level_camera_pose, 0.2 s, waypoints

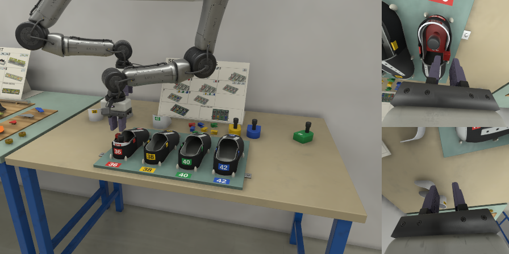R -269 363 1220, 0 100 0, -25 0 -97, 30. L -257 428 994, 0 100 1, -97 0 25, 23. Base. Camera 538, 1 39 92, 100 -2 0
R433591555500600500475500403030 L436607499500600501403500525023 B500500500

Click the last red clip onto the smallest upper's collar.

L443604505500600501405500531023
